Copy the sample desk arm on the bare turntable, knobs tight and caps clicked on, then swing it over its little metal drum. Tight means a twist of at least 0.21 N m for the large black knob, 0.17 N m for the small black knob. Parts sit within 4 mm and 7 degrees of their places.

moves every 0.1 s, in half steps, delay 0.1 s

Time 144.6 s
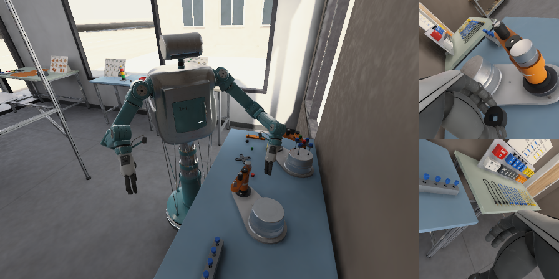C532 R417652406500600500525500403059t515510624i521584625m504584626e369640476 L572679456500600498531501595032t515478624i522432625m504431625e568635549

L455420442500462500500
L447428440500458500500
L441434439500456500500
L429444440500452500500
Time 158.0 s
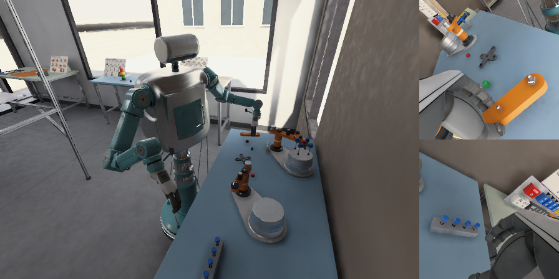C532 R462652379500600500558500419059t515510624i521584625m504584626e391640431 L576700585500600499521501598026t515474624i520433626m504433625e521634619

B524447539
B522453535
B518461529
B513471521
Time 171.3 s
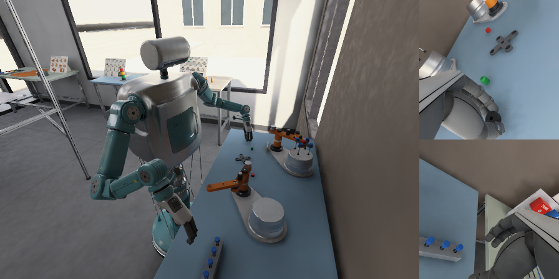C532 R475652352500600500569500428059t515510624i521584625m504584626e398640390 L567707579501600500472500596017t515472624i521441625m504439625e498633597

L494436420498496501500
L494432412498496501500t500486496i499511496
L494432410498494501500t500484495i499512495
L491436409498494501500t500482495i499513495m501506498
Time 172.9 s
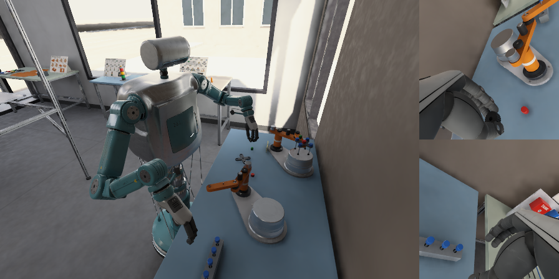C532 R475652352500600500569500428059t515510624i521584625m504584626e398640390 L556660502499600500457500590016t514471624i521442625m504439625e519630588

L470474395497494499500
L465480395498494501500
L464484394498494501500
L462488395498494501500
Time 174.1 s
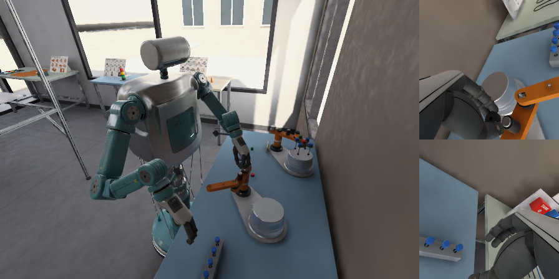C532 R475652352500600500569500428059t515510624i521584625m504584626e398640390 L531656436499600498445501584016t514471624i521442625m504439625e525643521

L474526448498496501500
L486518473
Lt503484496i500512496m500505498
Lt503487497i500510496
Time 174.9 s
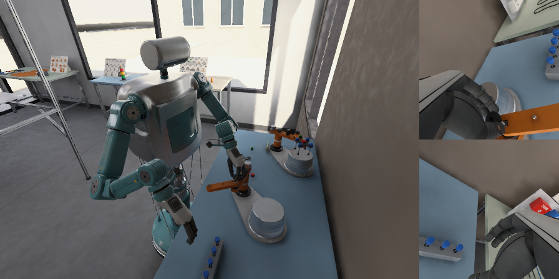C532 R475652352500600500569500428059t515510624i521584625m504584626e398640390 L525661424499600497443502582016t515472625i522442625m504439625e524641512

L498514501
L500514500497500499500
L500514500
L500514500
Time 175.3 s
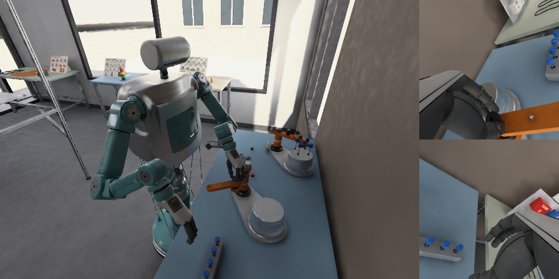C532 R475652352500600500569500428059t515510624i521584625m504584626e398640390 L525663424500600494443505582016t515472625i522443625m504439625e523642514

hold
L501504502
hold
hold
L501502502500524500500t501486496
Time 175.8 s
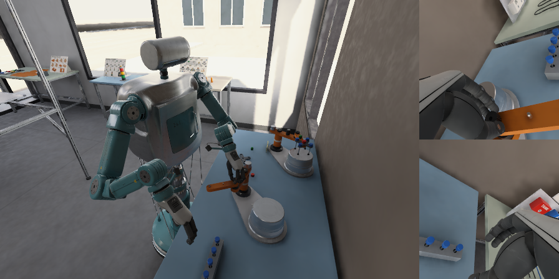C532 R475652352500600500569500428059t515510624i521584625m504584626e398640390 L524665423500600494443505582016t516471624i522443625m504439625e523643515

L499502503500550500500
L499500503500570500500t500487497
L499500503500582500500t500489497
L499502503500586500500t499490497i499509497m501504499
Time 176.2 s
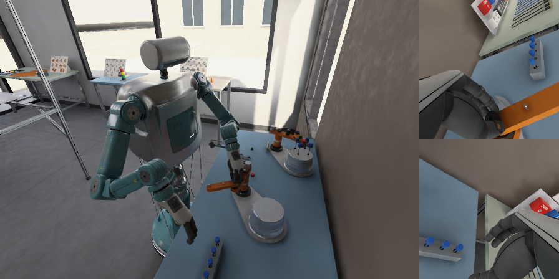C532 R475652352500600500569500428059t515510624i521584625m504584626e398640390 L524665424498600494470505595015t516471624i522442625m504438625e528640518

L501500504498582501500
L501500504498568501500i499508497
L501500502498554501500t500491498
L500500500500532500500
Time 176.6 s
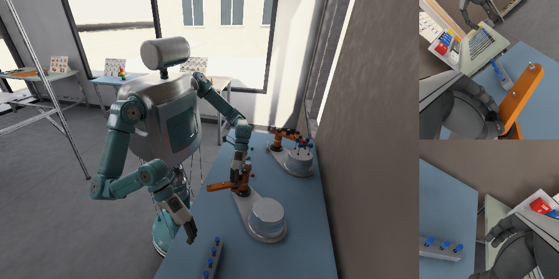C532 R475652352500600500569500428059t515510624i521584625m504584626e398640390 L524665425496600496526505596016t516471624i522442625m504438625e536633519

hold
Lt499492498i499507498m500503499
Lt499494499i499505499
Lt499495499i499504499m500502499
Lt500498500i500502499m500501500
Lt501500500i500500499m500499500
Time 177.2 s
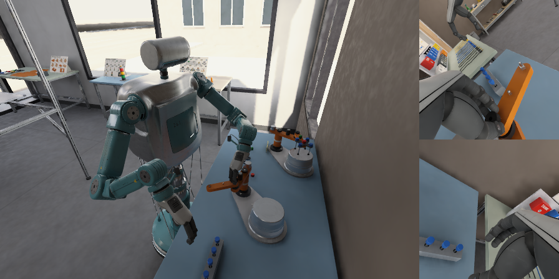C532 R475652352500600500569500428059t515510624i521584625m504584626e398640390 L524665425495600497539505592017t515472624i521442625m504438625e536631517

L502498499502500499500t500501500i500499500m500499500
L501498497502500496500t500502500i500498500m500498500
L501498494503500493500t500502500i500498500m500497500
L500498493504500492500t500505500i500493500m500494500
L501498494t500511499i500486500m500489500
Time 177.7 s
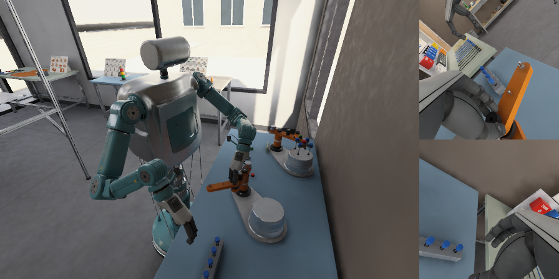C532 R475652352500600500569500428059t515510624i521584625m504584626e398640390 L524665424497600498539503592021t516474625i521440625m504436626e537630516

Lt499515499i500484500m500488500
Lt499510500m500491500
Lt500502500
hold
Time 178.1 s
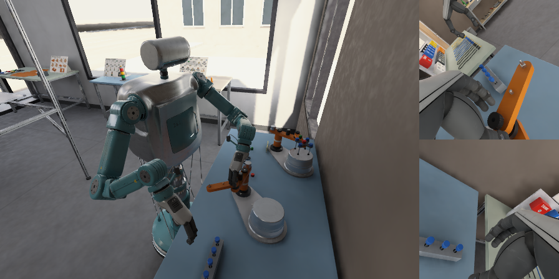C532 R475652352500600500569500428059t515510624i521584625m504584626e398640390 L524665423500600499539501592046t515486624i521425625m504425626e537629515

L503502498t500497500
L507506493
L507504478
L504500466
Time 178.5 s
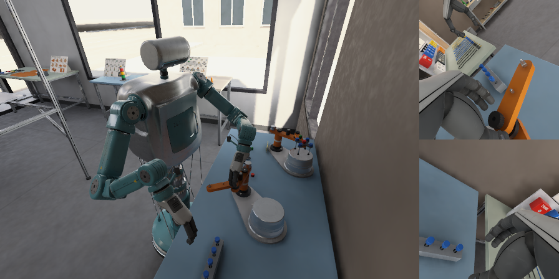C532 R475652352500600500569500428059t515510624i521584625m504584626e398640390 L525665423500600499539501592048t515485624i521422625m504422626e536629514

L498500465
L494500470500500500500t500498500
L487500477t501495500
L480500482t502492500
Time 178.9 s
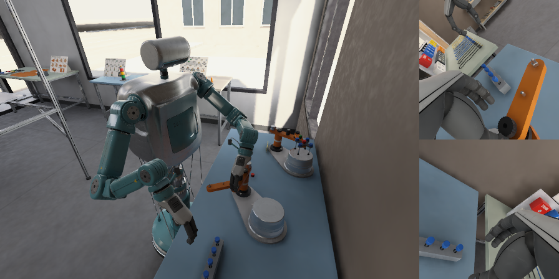C532 R475652352500600500569500428059t515510624i521584625m504584626e398640390 L526665417500600500539500592053t513490624i521422625m504422626e535627508

L473498489t504491500
L466498496t507491500
L458500506t509493500
L452500515t513495500
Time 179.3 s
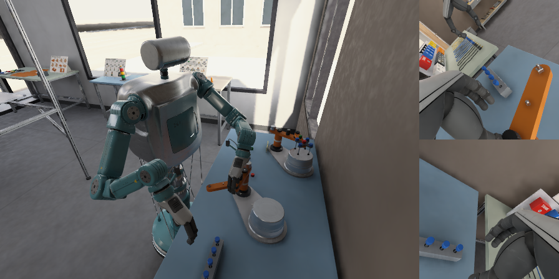C532 R475652352500600500569500428059t515510624i521584625m504584626e398640390 L522665414500600500540500592047t507484624i521422625m504422626e533627506

L471502532t513501501
L501502540t502504501
L521502539t497505501
L532500529
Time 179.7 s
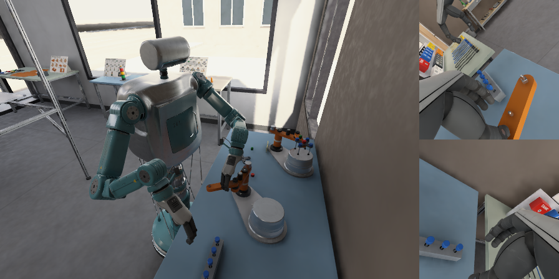C532 R475652352500600500569500428059t515510624i521584625m504584626e398640390 L517665419500600499540501592043t520480624i521422625m504422626e534631511

L539500515t497503500
L542500498
L529500478
L510500464
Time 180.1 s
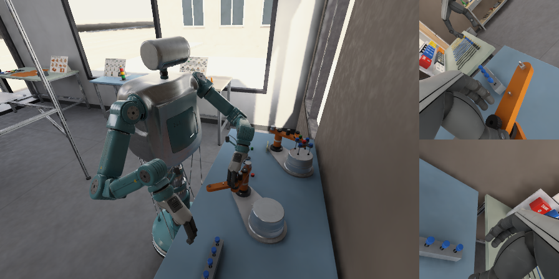C532 R475652352500600500569500428059t515510624i521584625m504584626e398640390 L524665423499600500539501592048t516485625i521422625m504422626e536630514

L498498465
L493498471t500498500
L487498477
L480500482t501492499
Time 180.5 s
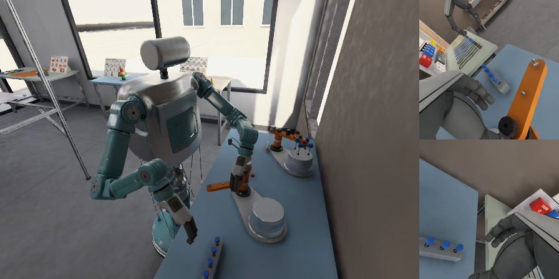C532 R475652352500600500569500428059t515510624i521584625m504584626e398640390 L526665417500600500539500592054t514491625i521422625m504422626e534628508

L472500487t503491499
L465498495t506490500
L458500506t508493500
L454500517t512496501
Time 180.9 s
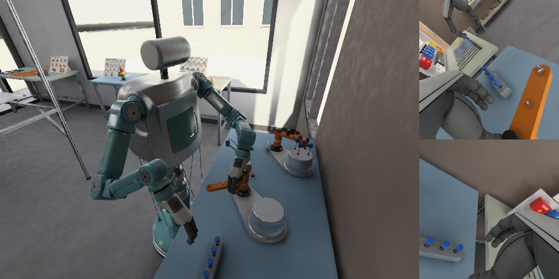C532 R475652352500600500569500428059t515510624i521584625m504584626e398640390 L522665414500600500540500592046t507483623i521422625m504422626e533628506

L474500532t511502501
L500502539t502504501
L520502537t498505500
L532500529t496504500
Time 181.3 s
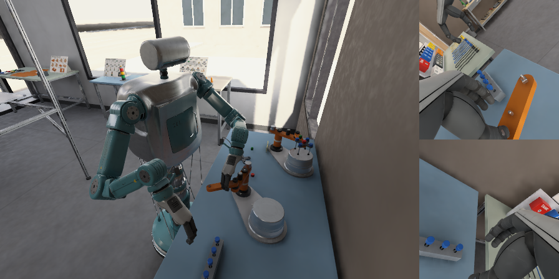C532 R475652352500600500569500428059t515510624i521584625m504584626e398640390 L517665420500600499540501592043t519481624i521422625m504422626e534631511

L539500515
L542500498
L529500478
L510500464
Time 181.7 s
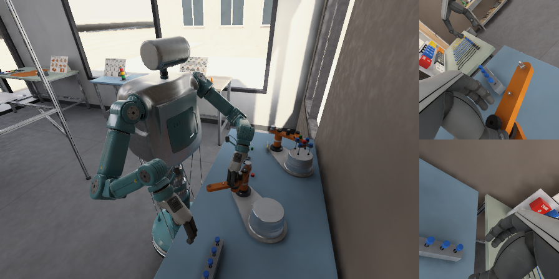C532 R475652352500600500569500428059t515510624i521584625m504584626e398640390 L524665423499600500539501592047t515484624i521422625m504422626e536630514

L498498465
L493500471
L487500477
L480498482t502493500
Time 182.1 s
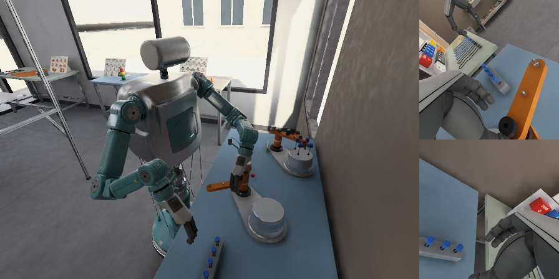C532 R475652352500600500569500428059t515510624i521584625m504584626e398640390 L526665417500600500539500592053t513490624i521422625m504422626e534628508

L472498487t504492500
L466498496t507491500
L458500506t508493500e499506506
L452500515t513495501
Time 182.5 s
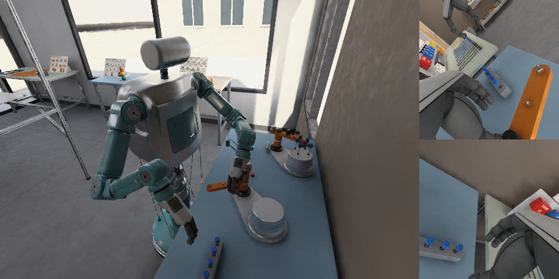C532 R475652352500600500569500428059t515510624i521584625m504584626e398640390 L522665414500600500540500592047t506485623i521422625m504422626e533628506

L468500531t515501501
L499500542t503504501
L521502539t498505500
L529502529t496504500
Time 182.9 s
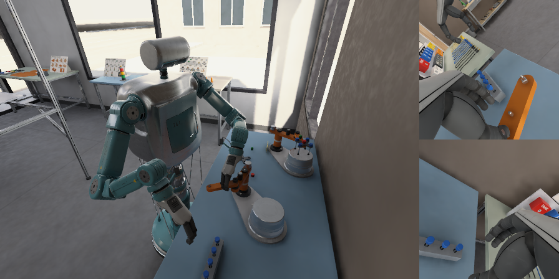C532 R475652352500600500569500428059t515510624i521584625m504584626e398640390 L516665420500600499540500592043t520480624i521422625m504422626e534630511

L520500515
L507500507t498501500
hold
hold
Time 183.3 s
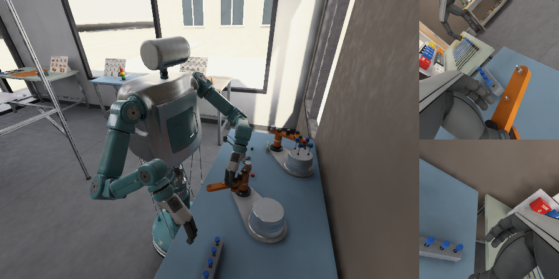C532 R475652352500600500569500428059t515510624i521584625m504584626e398640390 L521665424500600499539501592047t516484624i521422625m504422626e536630515

L519500496
L536500492
L529498478
L510498464
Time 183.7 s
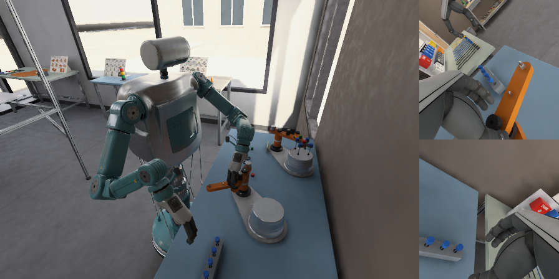C532 R475652352500600500569500428059t515510624i521584625m504584626e398640390 L524665423500600500539500592048t515485624i521422625m504422626e537629515

L498500465
L494500473
L487500477
L480500482t502493500
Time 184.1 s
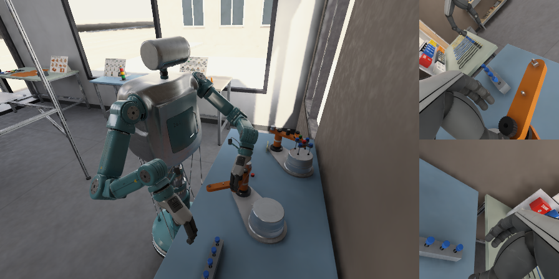C532 R475652352500600500569500428059t515510624i521584625m504584626e398640390 L526665417500600500540500592053t514490624i521422625m504422626e535627508

L472498487t504491500
L466498496t507490500
L456500506t510491500
L454502517t513495500
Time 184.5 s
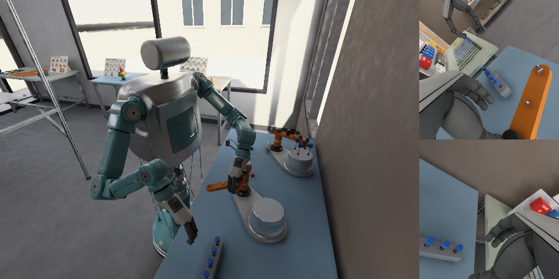C532 R475652352500600500569500428059t515510624i521584625m504584626e398640390 L522665414500600499540500592048t506485624i521422625m504422626e534627506

L466502532t516500501
L498500543t503504501
L521502539t497505501
L534500528
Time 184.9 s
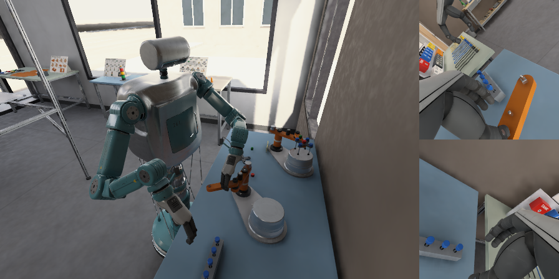C532 R475652352500600500569500428059t515510624i521584625m504584626e398640390 L516665420500600499540501592043t520480624i521422625m504422626e534630511

L538500513
L540500499
L529500478
L510500464
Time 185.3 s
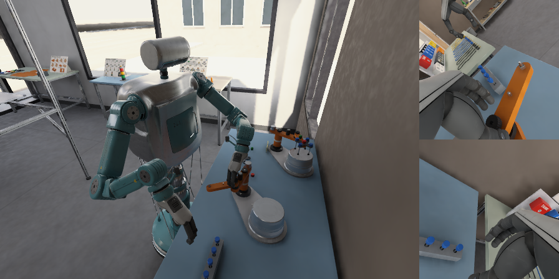C532 R475652352500600500569500428059t515510624i521584625m504584626e398640390 L524665423500600500539501592047t516484625i521422625m504422626e537629515

L498500465
L493500471
L487500477t500495499
L480500482t501492499
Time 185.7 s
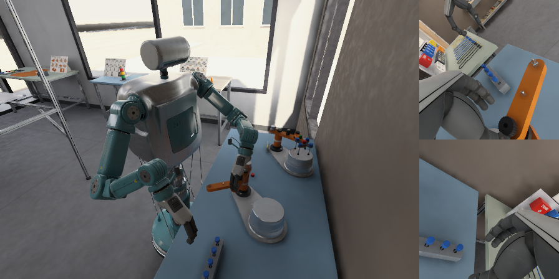C532 R475652352500600500569500428059t515510624i521584625m504584626e398640390 L526665417500600500539500592054t514491625i521422625m504422626e535627508

L472498487t503491499
L465498495t506489500
L456498506t510490500
L452500515t513494501
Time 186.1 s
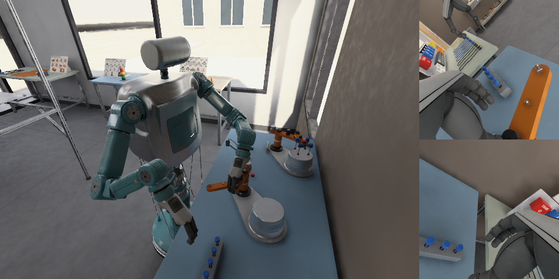C532 R475652352500600500569500428059t515510624i521584625m504584626e398640390 L522665414500600500540500592048t506485623i521422625m504422626e534627506

L466500532t516499501
L499500542t505503501
L521502539t499505501
L532502529t497505501
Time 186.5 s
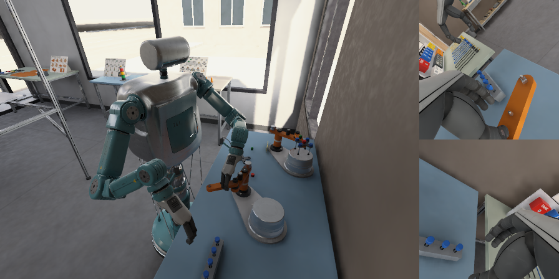C532 R475652352500600500569500428059t515510624i521584625m504584626e398640390 L517665420500600499540501592043t519480624i521422625m504422626e534630511

L538500513t497503500
L539500497
L529500478
L512500465
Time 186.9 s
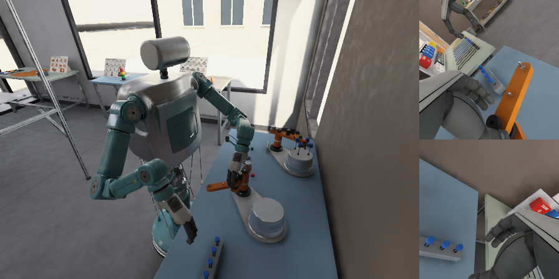C532 R475652352500600500569500428059t515510624i521584625m504584626e398640390 L523665423500600500539501592047t516484625i521422625m504422626e536629515

L500500464
L493500471
L485498479t500496500
L479498483t501493500
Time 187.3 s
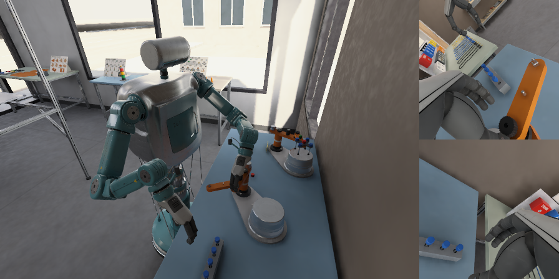C532 R475652352500600500569500428059t515510624i521584625m504584626e398640390 L526665417500600500540500592053t514490624i521422625m504422626e535627508

L472498487t503492500
L465500495t507490500
L456500503t510490500
L452500515t513493501
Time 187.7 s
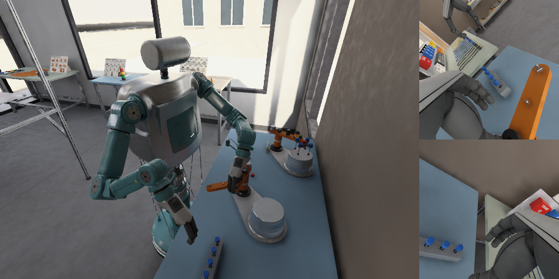C532 R475652352500600500569500428059t515510624i521584625m504584626e398640390 L522665414500600500540500592050t506487623i521422625m504422626e533627506

L464500532t517497501e508512526
L498500543t508502501
L521500539t499504500
L530502530t496505500
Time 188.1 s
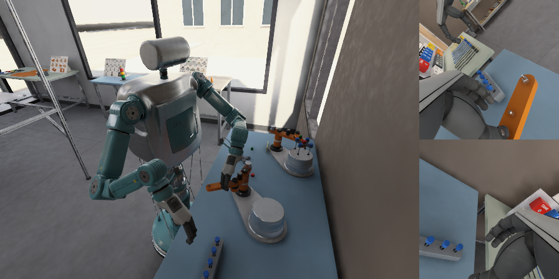C532 R475652352500600500569500428059t515510624i521584625m504584626e398640390 L516665420500600499540500592043t519480624i521422625m504422626e535630511

L520500515
hold
hold
L502500499
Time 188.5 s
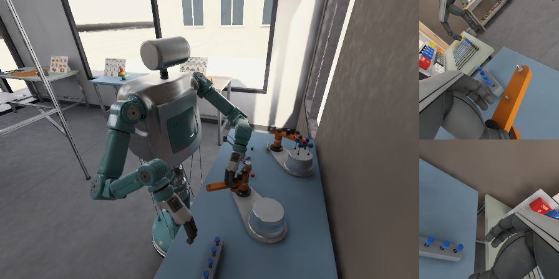C532 R475652352500600500569500428059t515510624i521584625m504584626e398640390 L520665424499600500539501592047t516484624i521422625m504422626e537630515

L504500499
L518500498
L530500491
L524500479
